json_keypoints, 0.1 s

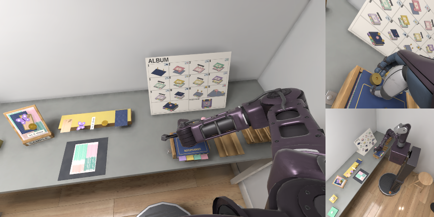R 425 -177 930, 0 -1 -100, 95 -32 0, 27, tips 11 19 104, 19 57 105, 5 59 105, -8 33 49, -18 34 44. Base. Camera 122 -20 1575, 57 -14 -81, -24 -97 0
{"arm": {"points": [425.3, -176.6, 1050.5, 403.2, -169.8, 930.4, 447.4, -184.9, 930.5], "thumb": [10.6, 19.0, 104.1], "index": [19.3, 57.1, 105.0], "middle": [5.0, 59.4, 105.1], "ring": [-8.1, 33.3, 49.3], "little": [-18.4, 33.6, 44.4]}, "base": [0.0, 0.0, 0.000]}

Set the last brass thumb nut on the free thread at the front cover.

{"arm": {"points": [426.1, -176.5, 1057.0, 401.3, -168.9, 936.9, 451.0, -185.8, 937.1], "thumb": [11.6, 14.0, 104.1], "index": [19.3, 63.1, 105.0], "middle": [5.0, 64.4, 105.1], "ring": [-8.1, 33.3, 51.3], "little": [-18.0, 34.1, 44.7]}}
